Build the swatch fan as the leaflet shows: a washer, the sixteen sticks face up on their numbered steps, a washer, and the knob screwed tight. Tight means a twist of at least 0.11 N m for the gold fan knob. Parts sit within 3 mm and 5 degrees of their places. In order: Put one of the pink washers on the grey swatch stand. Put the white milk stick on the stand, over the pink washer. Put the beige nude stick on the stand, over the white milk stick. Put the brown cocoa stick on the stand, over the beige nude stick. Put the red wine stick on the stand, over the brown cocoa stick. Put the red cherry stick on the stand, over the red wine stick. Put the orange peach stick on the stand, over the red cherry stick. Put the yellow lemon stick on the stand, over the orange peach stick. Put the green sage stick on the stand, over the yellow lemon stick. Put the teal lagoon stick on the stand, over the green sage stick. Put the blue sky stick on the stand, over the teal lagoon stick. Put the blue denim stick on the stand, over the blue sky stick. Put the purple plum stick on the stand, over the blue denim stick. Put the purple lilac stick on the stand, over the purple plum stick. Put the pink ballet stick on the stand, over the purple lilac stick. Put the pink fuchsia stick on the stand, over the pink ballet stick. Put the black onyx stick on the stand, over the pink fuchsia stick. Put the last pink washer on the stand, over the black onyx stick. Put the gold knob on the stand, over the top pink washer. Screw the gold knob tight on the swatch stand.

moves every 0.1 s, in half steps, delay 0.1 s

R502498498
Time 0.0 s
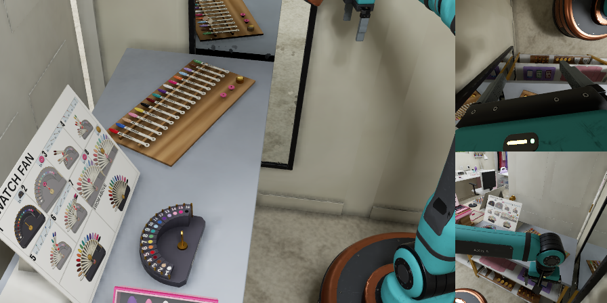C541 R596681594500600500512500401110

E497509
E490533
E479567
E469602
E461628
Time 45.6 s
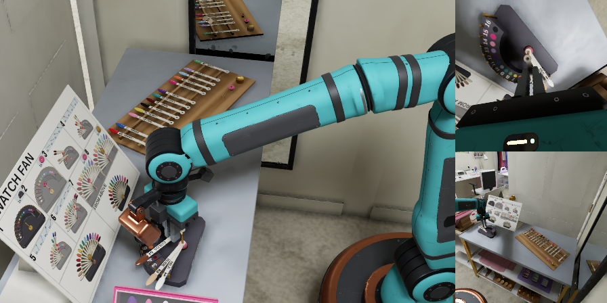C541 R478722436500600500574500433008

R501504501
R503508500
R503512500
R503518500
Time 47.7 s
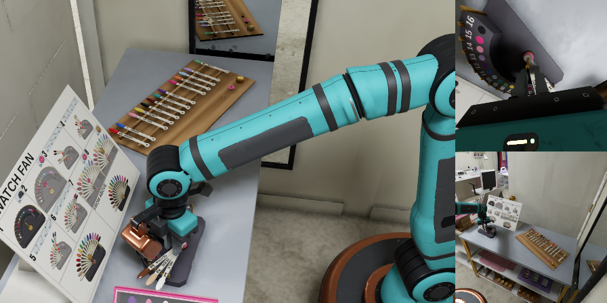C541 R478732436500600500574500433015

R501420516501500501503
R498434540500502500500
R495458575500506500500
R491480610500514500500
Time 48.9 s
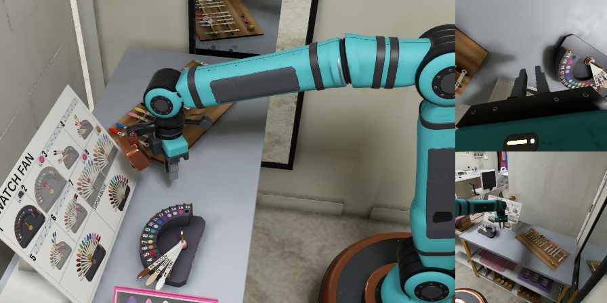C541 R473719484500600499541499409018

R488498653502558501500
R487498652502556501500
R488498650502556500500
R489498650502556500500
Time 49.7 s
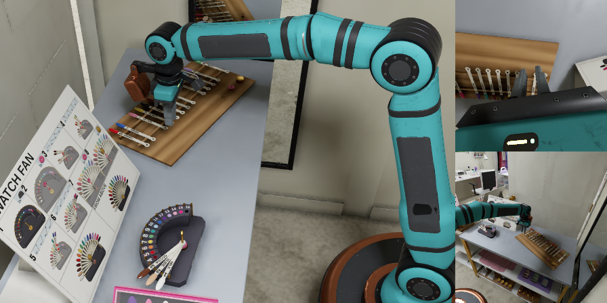C541 R469719538500600499472499404018

R490500647502538499500
R490506638502528499500
R492518610503518501500
R493536573503510501500
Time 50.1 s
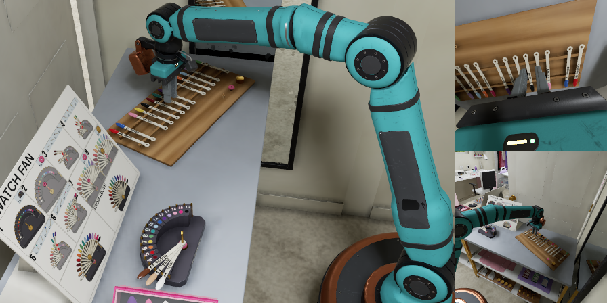C541 R467719563500600499452499412018

R497546536
R499544514
R502532503
hold
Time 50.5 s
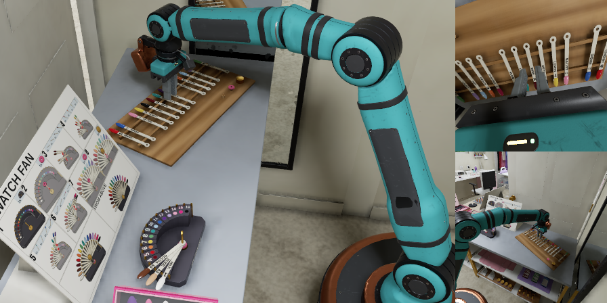C541 R466727570500600500450500414018

hold
R502498499
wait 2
R506506494
R513516490
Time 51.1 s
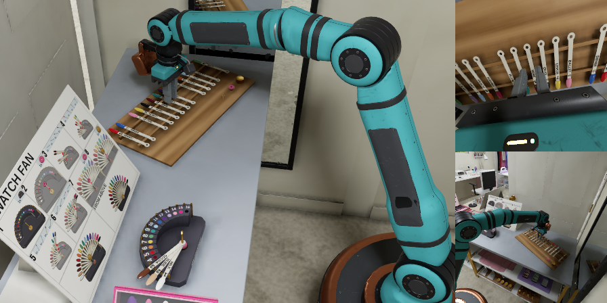C541 R466728570500600500450500414018

R516530488
R517536490
R512534493
R507524496
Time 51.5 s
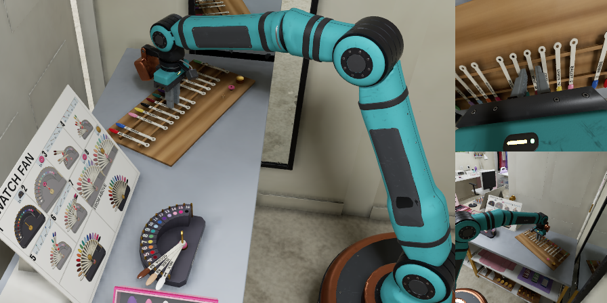C541 R468734569500600500450500414018

R503512498
R502504499500500500482
hold
hold
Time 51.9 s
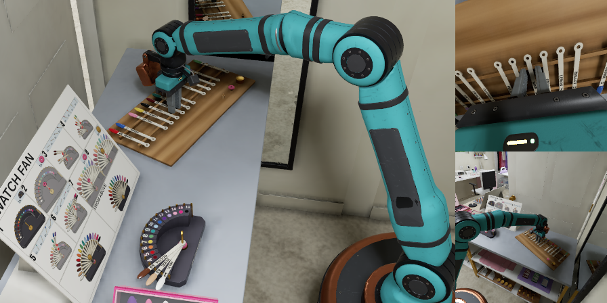C541 R469736568500600500450500414014

hold
R502498499
R502486499
R501466497
R503434489
R504408475500498500500
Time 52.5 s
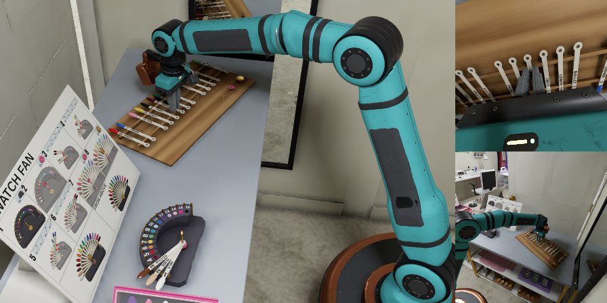C541 R468735568500600500450500414008

R507410440500492500500
R509428407500484500500
R509458373500476500500
R510480354500468500500
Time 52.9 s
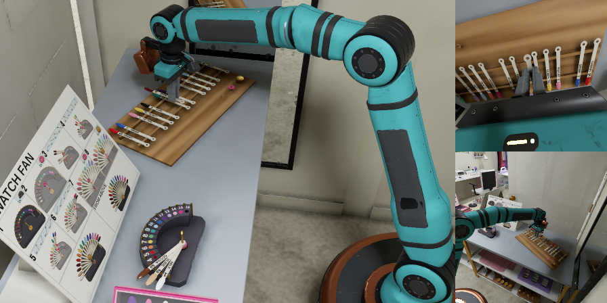C541 R469720558500600500455500411008

R511494345500460500500
R513496342500454500500
R512496343498450501500
R511498341498448501500
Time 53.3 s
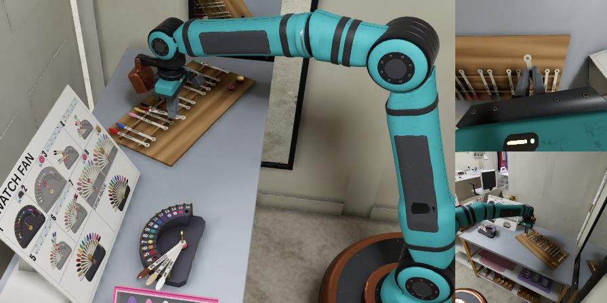C541 R471719532500600501476501403008

R513498342498448500500
R512498341498448500500
R511496341498448500500
R511498340498448500500
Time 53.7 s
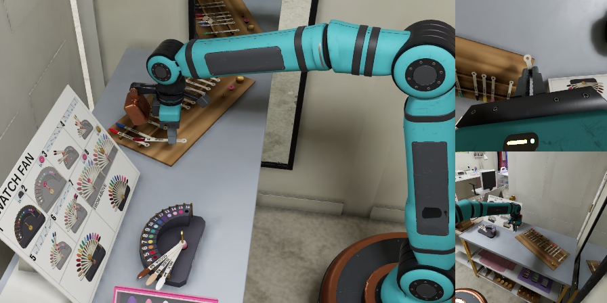C541 R473719506500600501507501400008

R511498340498448500500
R511498341498450500500
R511498342498450499500
R511498341498454499500
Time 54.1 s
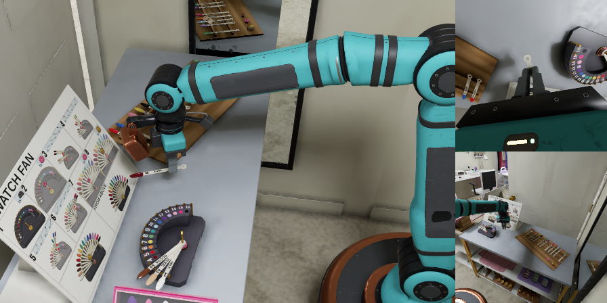C541 R474719479500600501536501407008

R511498342498460499500
R512498344498468499500
R511500360500478500500
R509500380499486502500
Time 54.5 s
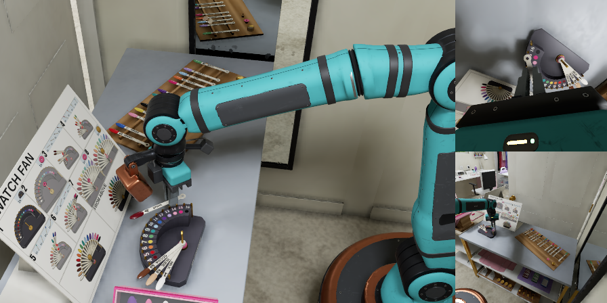C541 R476719456500600501555500416008

R506506411
R505510439
R502512467
R502512484498500499500
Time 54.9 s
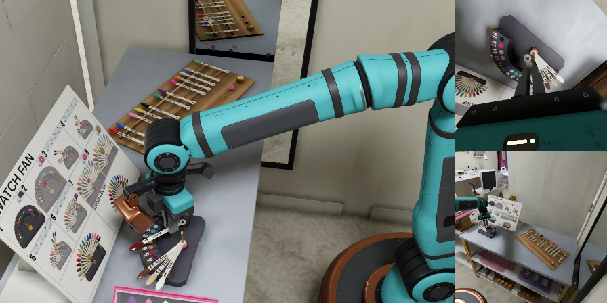C541 R477720439500600501560501420008

R501508496
hold
hold
hold
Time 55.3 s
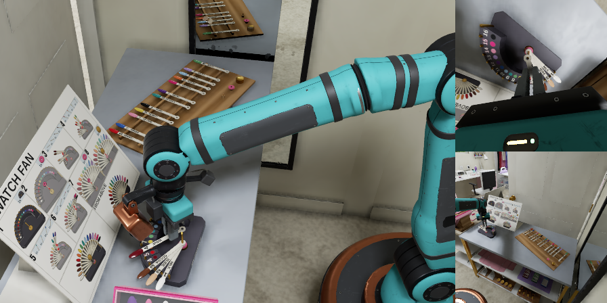C541 R477722437500600500560500420008

hold
R501502498
R501506498
R501510498
R502512501
R502516501
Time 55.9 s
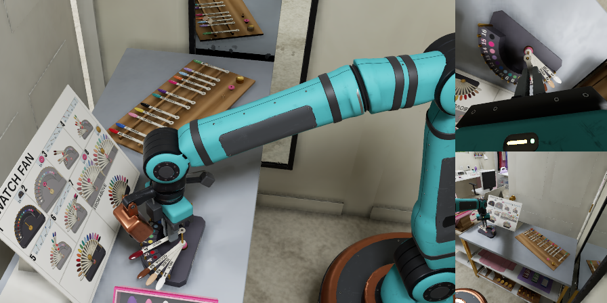C541 R477723437500600500560500420008

R502528501
R502540501
R502546501
R500544500
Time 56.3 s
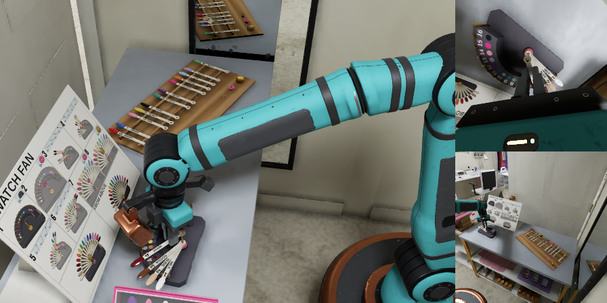C541 R477727437500600500560500420008

R503526500
hold
hold
hold
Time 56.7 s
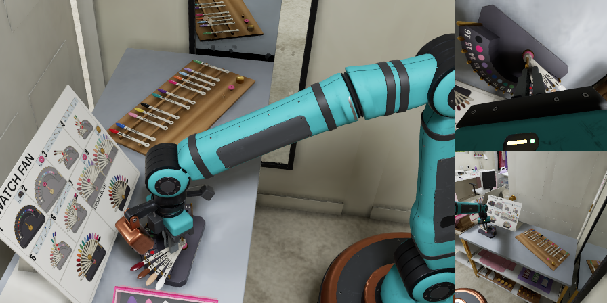C541 R477733437500600500560500420008

R502500501501498498510
R502500501500498500507
hold
R502498501500500500500
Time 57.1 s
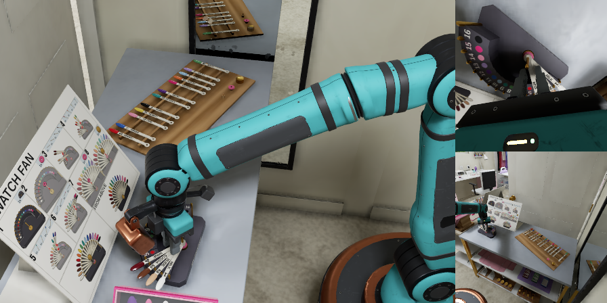C541 R477733437500600500560500420015

R503496500
R503484500
R502466501
R502438504
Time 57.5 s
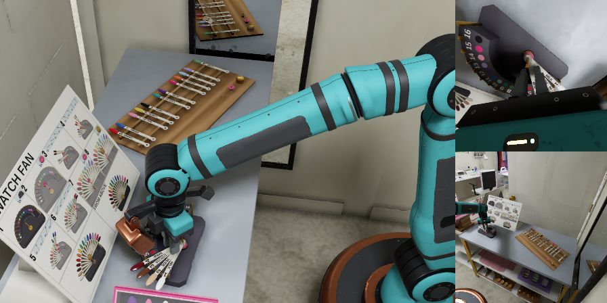C541 R477733437500600500560500420015

R500420510500502500503
R499428537500508500500
R498450569500518500500
R495476608500540500500
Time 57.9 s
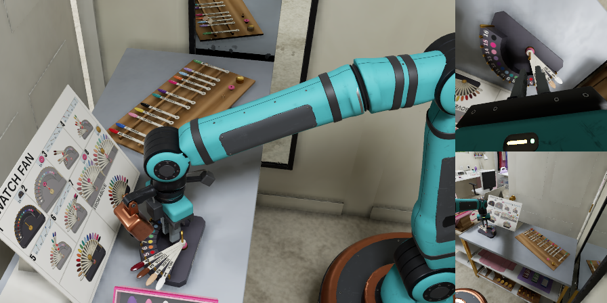C541 R477721439500600500559500420018

R491490635500564500500
R486496651500584500500
R483498659502596501500
R477498657502600501500
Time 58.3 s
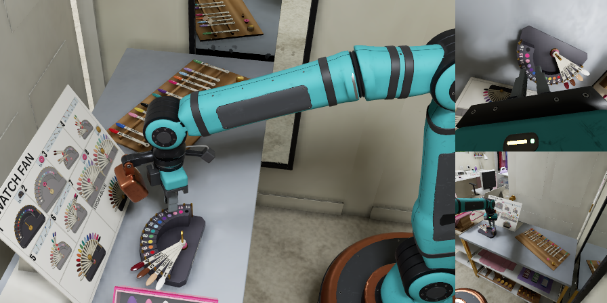C541 R475719462500600499525499403018

R472498655502600500500
R463498653502594500500
R455498652502582500500
R444498649502558499500
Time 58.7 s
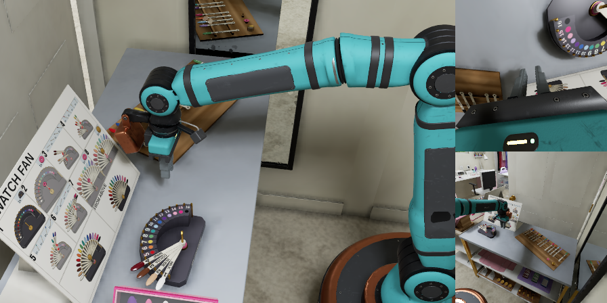C541 R470719485500600499475499403018

R434498644502534499500
R423498637502516499500
R415498632503506501500
R414502624
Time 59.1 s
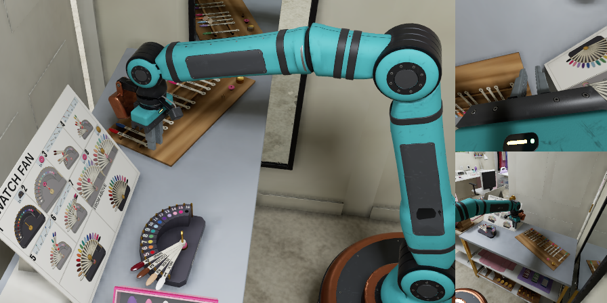C541 R458719513500600499449499414018

R423508613
R442526583
R463542552
R483548522
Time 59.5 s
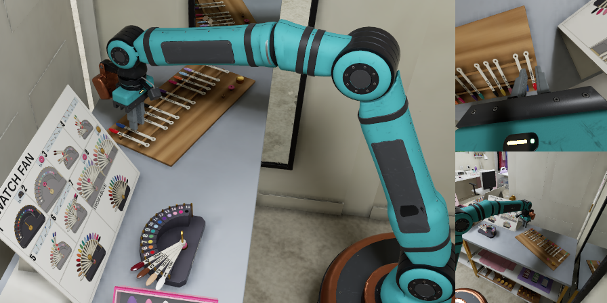C541 R445721531500600500449500414018

R495542508
R500526500
hold
hold
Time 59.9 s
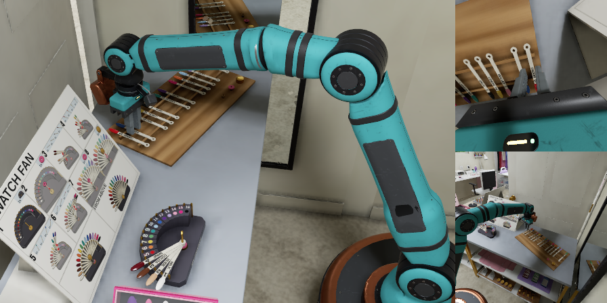C541 R444728533500600500449500414018

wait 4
R502496496
hold
hold
hold
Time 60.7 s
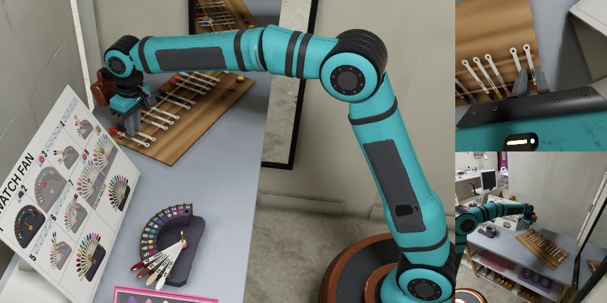C541 R444728532500600500449500414018

hold
R507504496
R512514493
R517530490
R517538490
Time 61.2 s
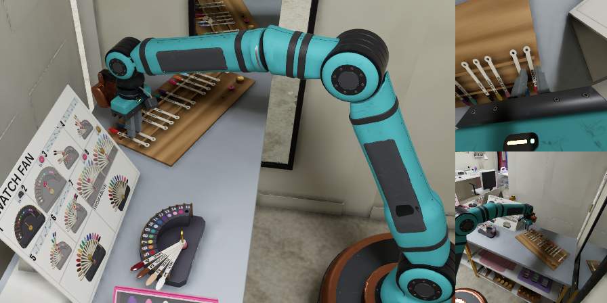C541 R445730532500600500449500414018

R512534493
R507524496
hold
R502504499500500500482
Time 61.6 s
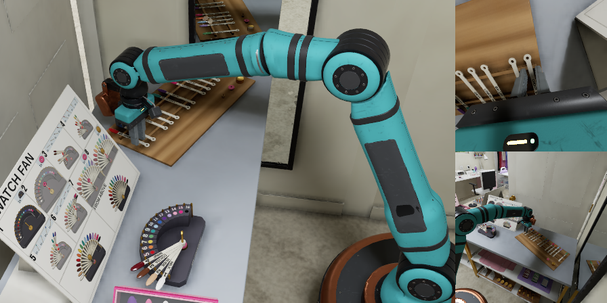C541 R447736531500600500449500414018

hold
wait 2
R502498499
R502484499
R502466496
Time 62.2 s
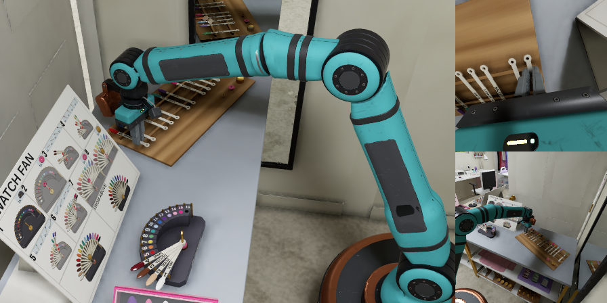C541 R447736531500600500449500414008

R508434490500498500500
R519410482500496500500
R543410459500488500500
R568428433500482500500
